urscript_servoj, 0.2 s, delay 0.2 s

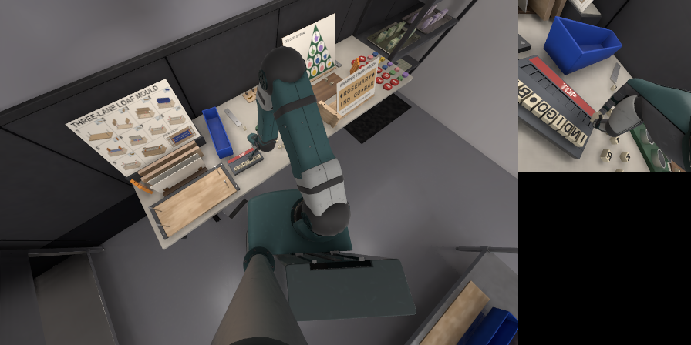R joints -21 53 126 -36 -10, 481 171 64, 5 -9 -99, 87 48 0, 5, tips 15 32 124, 16 59 126, 7 45 63. Torso joints 827. Base. Head -3 68. Camera -3 171 893, 37 -2 -93, -5 -100 0
servoj([-0.3654, 0.9189, 2.1912, -0.6210, -0.1766])
rq_move(243)
set_thumb([0.015, 0.032, 0.124])
set_index([0.016, 0.059, 0.126])
set_middle([0.007, 0.045, 0.063])
set_torso([0.827])
set_base([0.000, 0.000, 0.0000])
set_head([-0.0461, 1.1872])

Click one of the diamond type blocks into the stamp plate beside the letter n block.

servoj([-0.3632, 0.9451, 2.1911, -0.6697, -0.1590])
rq_move(255)
set_thumb([0.019, 0.063, 0.110])
set_index([0.022, 0.028, 0.110])
set_base([0.000, 0.000, -0.0001])
